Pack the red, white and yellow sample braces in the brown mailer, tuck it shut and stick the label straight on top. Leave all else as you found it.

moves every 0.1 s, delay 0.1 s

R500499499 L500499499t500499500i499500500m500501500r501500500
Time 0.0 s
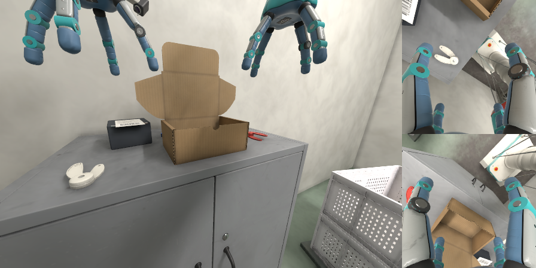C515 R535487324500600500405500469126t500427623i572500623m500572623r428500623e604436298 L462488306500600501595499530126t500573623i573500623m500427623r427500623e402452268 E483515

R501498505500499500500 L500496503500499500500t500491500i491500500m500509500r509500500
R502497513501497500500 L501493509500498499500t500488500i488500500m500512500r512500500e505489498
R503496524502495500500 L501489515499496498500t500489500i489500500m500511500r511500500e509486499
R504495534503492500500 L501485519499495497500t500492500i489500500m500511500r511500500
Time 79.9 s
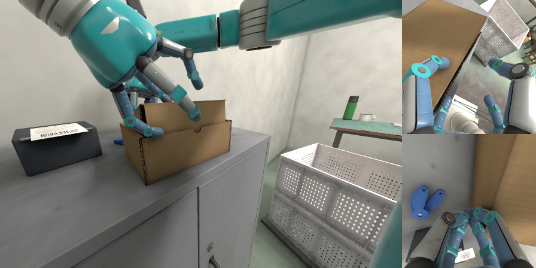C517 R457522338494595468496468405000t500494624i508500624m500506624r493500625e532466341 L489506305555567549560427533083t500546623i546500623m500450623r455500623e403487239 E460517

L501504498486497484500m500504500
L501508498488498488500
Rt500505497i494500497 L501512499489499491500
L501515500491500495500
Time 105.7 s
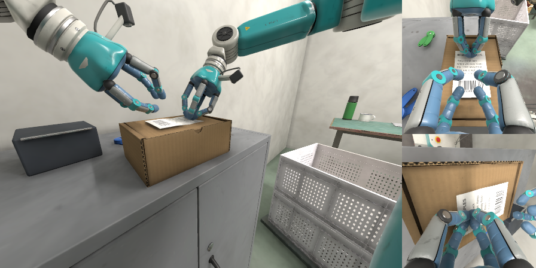C517 R491515336456582463410459516000t500494621i506500623m500507623r495500622e583456339 L475505323559560553579444475026t500520623i520500623m500480623r480500623e400486237 E460517

L518506514
L516510512500501501500
L512513510500501501500
L508514507
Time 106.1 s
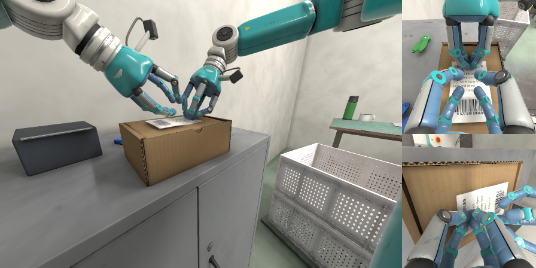C517 R491515336456582463410459515000t500494621i506500623m500507623r495500622e583456339 L482508329560561552579444474026t500520623i520500623m500480623r480500623e407486243 E460517

L504509503
hold
hold
R501503500
L500500500
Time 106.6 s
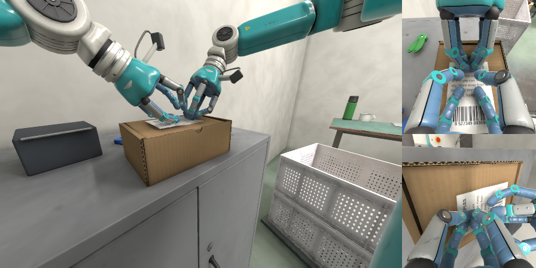C517 R491515336456582463410459515000t500494621i506500623m500507623r495500622e583456339 L483512330560561552579444474026t500520623i520500623m500481623r480500623e410488244 E460517

R500502500 L500501500
L500501500
L500501500
R501501500 L500501500
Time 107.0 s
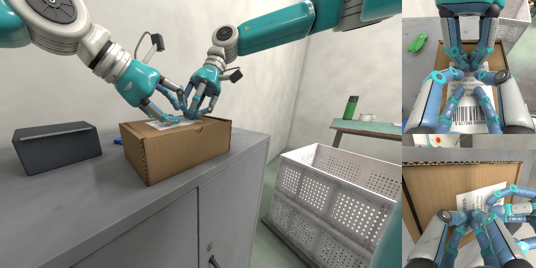C517 R491515336457582462410459516000t500494621i506500623m500507623r495500622e583456339 L483512330560561552579444474026t500520623i520500623m500481623r480500623e410489244 E460517

L500501500
Rr516500490 L497501497m500499500
R501502500 L494501493
L492501492500499500500
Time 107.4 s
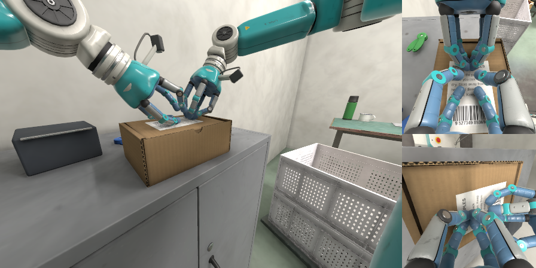C517 R491515336456582462410459516000t500494621i506500623m500507623r495500622e583456338 L483513330560561552579444474025t500520623i520500623m500482623r480500623e409489244 E460517

L493502492m500497501
R501501500 L492502492499499500500m500496501
L492502491
R501502500 L492502492499499500500m500495501r498500501
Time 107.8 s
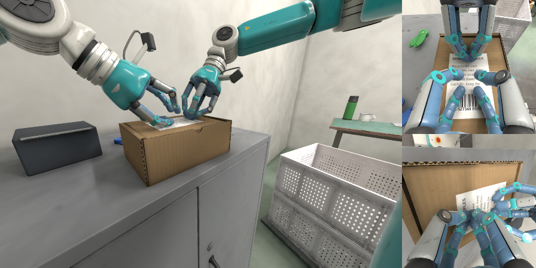C517 R491515336456582462410459516000t500494621i506500623m500507623r495500622e583456339 L480513326559561552579445475023t500520623i520500623m500483622r481500623e405489241 E460517

R500502499 L493502493m500494502
R497502497 L496502495m500493502
R493501493
R490502491 L499502499m500492502r497500501
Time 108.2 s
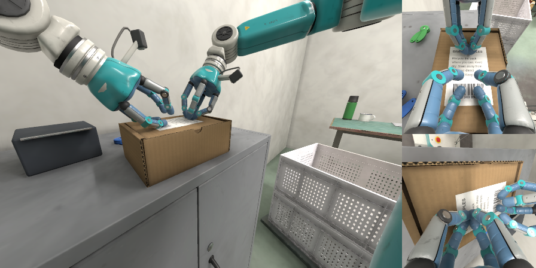C517 R491515336456582463410459516000t500494621i506500623m500507623r495500622e583456339 L477513324559561553580445476023t500520623i520500623m500483622r481500623e402490239 E460517

R490502491
R491501491 Lm500491502
R492501491 Lr497500501
R495501494 Lm500491503
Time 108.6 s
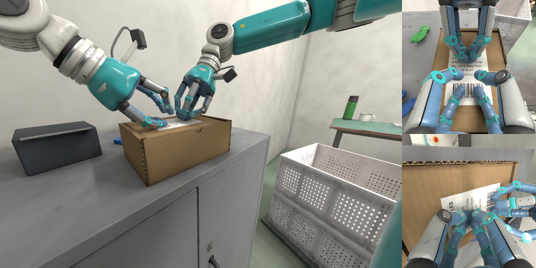C517 R487515332457582463410459515000t500494621i506500623m500507623r495500622e580456340 L477513324559561553580444476024t500520623i520500623m500483622r481500623e402490239 E460517

Lm500490503
Lr496500501
Lm500490503
R500500500r515500490 L498501499t500504500i504500500m500485502r492500501
R502492502t500499499i494500494m500494495r505500495 L495495497t500513500i513500500m500475501r482500500
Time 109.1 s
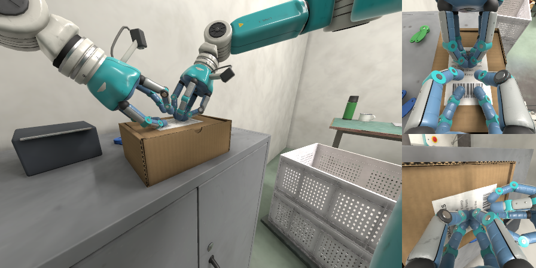C517 R485515331456582463410459516000t500494621i506500623m500507623r495500622e579456340 L477513323559561553580444476025t500520623i520500623m500482623r480500623e402489239 E460517

R506482504t500483502i515500500m500514500r484500501 L491487493t500516500i517500500m500468499r476500499
R510470508t500472502i529500500m500528500r471500501 L486479487m500470498r482500499
R513463510t500474502i529500501m500528501r471500502 L482473482m500478498r495500500
R514462511 L478472479m500502500r502500500
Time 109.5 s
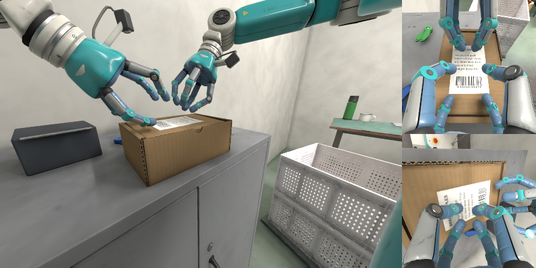C517 R489506334457582462410459515036t500473624i522500623m500523623r478500623e582454338 L472506319559562552580444476070t500536623i535500623m500452622r459500623e399487236 E460517

R514464511i510500500 L476475478m500512501r504500500
R512470510 L474477477m500514501r503500500
R510478507 L474478476
R505488503 L476480477m500505500
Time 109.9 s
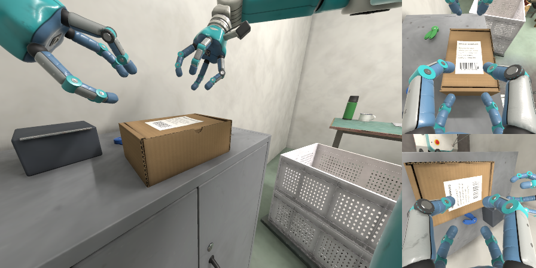C517 R494493339457582462410460515060t500463624i536500623m500537623r464500624e586451335 L461496310559562553580444476063t500537623i537500623m500460623r463500623e390482227 E460517

R502495501 L478482479500500500500
L481485482
L485489486
L492494492
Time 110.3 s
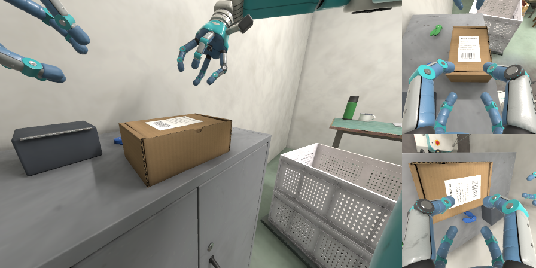C517 R495491339457582462410460515060t500463624i536500623m500537623r464500624e587450335 L452489301558562553580445476060t500537623i537500623m500463623r463500623e383480217 E460517

hold
hold
hold
hold
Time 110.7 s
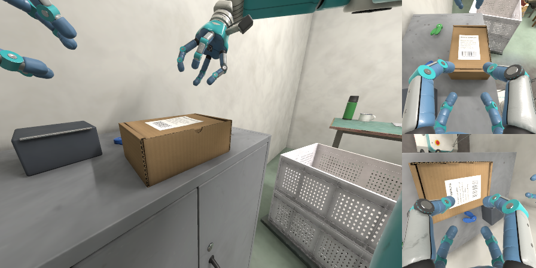C517 R495491339457582462410460515060t500463624i536500623m500537623r464500624e586450335 L451489300559562553580444476060t500537623i537500623m500463623r463500623e382479215 E460517

hold
L501498499
hold
hold
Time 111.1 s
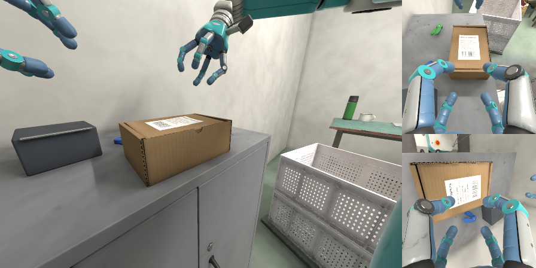C517 R495491339457582462410460515060t500463624i536500623m500537623r464500624e586450335 L451488300559562553580444476060t500537623i537500623m500463623r463500623e382479215 E460517

hold
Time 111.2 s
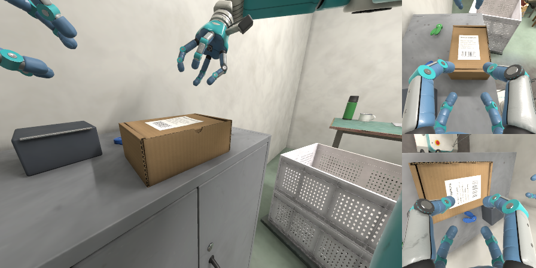C517 R495491339457582462410460515060t500463624i536500623m500537623r464500624e586450335 L451488300559562553580444476060t500537623i537500623m500463623r463500623e382479215 E460517

L501499499
done
